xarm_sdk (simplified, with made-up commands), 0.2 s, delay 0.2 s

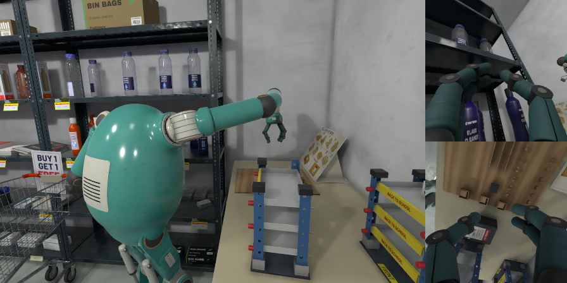R 589 -337 272, 2 -3 -100, 79 -62 3, 48, tips 0 -33 145, 12 32 146, -12 32 146. L 286 248 320, 50 -25 83, -5 -96 -27, 13, tips 0 15 145, 12 -15 146, -12 -15 146. Base. Camera -585 -827 539, 77 60 -21, 60 -80 -3
right.set_servo_cartesian([589.2, -337.4, 272.2, 178.2, 0.5, 51.9])
right.set_gripper_position(322)
right.move_thumb(0.0, -33.0, 145.1)
right.move_index(11.5, 31.9, 146.0)
right.move_middle(-11.5, 32.0, 146.2)
left.set_servo_cartesian([285.9, 248.1, 320.3, -17.8, -29.6, -174.0])
left.set_gripper_position(86)
left.move_thumb(0.0, 15.3, 145.2)
left.move_index(11.5, -14.6, 146.3)
left.move_middle(-11.5, -14.7, 146.4)
base.move(0.0, 0.0, 0.0)

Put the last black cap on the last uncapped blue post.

right.set_servo_cartesian([590.5, -337.7, 169.8, 178.3, 0.3, 40.9])
right.set_gripper_position(320)
right.move_index(11.5, 32.6, 146.0)
right.move_middle(-11.5, 32.1, 146.1)
left.set_servo_cartesian([286.1, 248.3, 320.2, -17.7, -29.7, -174.0])
left.move_thumb(0.0, 14.5, 145.2)
left.move_index(11.5, -14.7, 146.2)
